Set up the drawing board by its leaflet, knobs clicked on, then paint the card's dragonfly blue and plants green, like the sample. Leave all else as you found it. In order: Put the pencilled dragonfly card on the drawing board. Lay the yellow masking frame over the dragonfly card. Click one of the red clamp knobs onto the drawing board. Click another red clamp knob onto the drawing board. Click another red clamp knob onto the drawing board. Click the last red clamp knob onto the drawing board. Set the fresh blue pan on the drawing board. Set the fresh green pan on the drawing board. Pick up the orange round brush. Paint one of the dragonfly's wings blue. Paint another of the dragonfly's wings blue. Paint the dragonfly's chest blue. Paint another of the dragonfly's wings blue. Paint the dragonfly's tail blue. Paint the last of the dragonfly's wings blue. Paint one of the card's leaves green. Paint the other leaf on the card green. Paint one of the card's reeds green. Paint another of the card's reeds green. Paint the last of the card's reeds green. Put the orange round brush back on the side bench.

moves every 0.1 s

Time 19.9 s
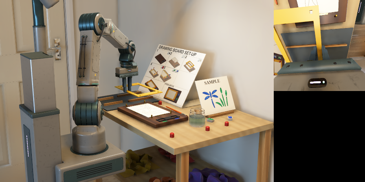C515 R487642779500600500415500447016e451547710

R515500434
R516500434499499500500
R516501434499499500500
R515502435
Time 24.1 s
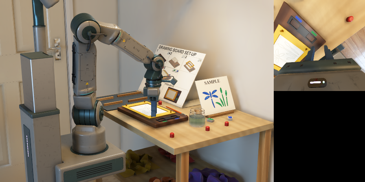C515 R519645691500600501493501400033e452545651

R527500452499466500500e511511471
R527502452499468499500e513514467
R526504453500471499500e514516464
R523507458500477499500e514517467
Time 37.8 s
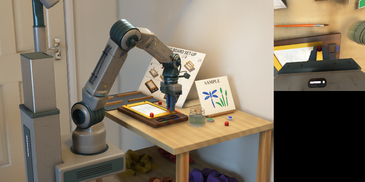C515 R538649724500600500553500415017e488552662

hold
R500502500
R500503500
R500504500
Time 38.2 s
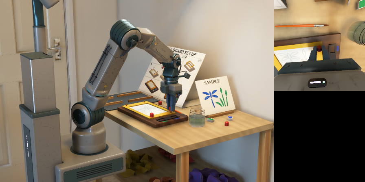C515 R538649724500600500553500415017e489552662

R500504500
hold
hold
hold
R500503501
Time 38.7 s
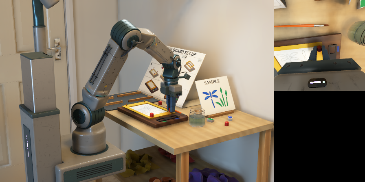C515 R538650724500600500553500415017e489552662

R500507501
R500510500
R500511500
hold
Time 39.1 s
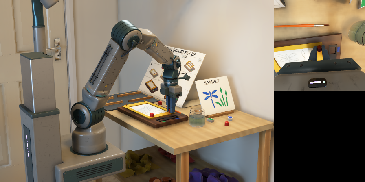C515 R538651724500600500553500415017e490553662

hold
R500506501
R500501501
R500500501e498499502
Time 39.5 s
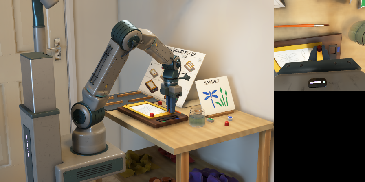C515 R538651724500600500553500415017e490553662

Re499499502
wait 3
R501499501
hold
hold
R500500500
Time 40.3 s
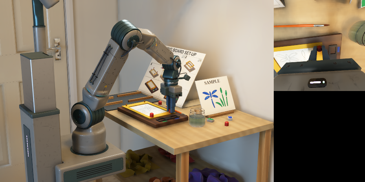C515 R538651724500600500553500415017e490552662

hold
hold
hold
R500500500500500500516
hold
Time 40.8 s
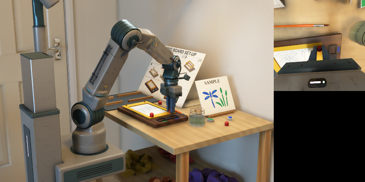C515 R538651724500600500553500415025e489552662

hold
hold
R502495499
R506481498
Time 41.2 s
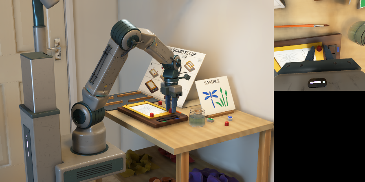C515 R539650723500600500553500415033e489552662

R515469494
R528467487
R542475480
R553487475
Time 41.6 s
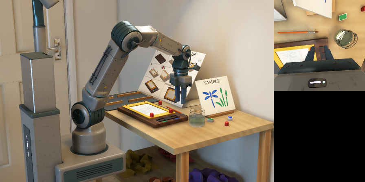C515 R549638719500600501553500415033e490553659

R559496472
R561500471
R560502472e535527496
R559505473e535529499
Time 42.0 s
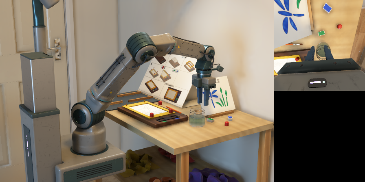C515 R573637707500600501553501415033e504564655

R556510474e534530500
R549517477
R539521481
R530522487
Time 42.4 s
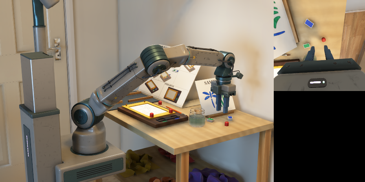C515 R594644697499600501553501415033e517576655

R521519491
R511511496
hold
hold
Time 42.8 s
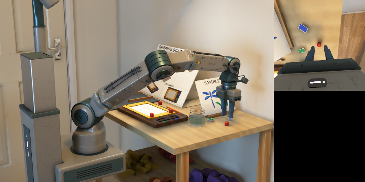C515 R599648695500600500553500415033e521581655

R499500500499500500500
hold
hold
R500510500
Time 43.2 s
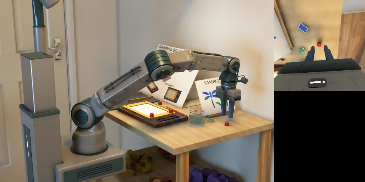C515 R598648695500600500553500415033e521581655

R500520500
R500525499
R500520500
R499512500
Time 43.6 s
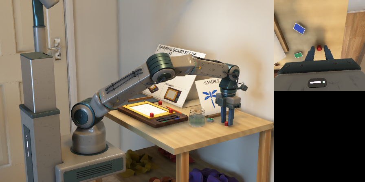C515 R598657695500600500553500415033e523583654

hold
hold
hold
R500500500500500500467
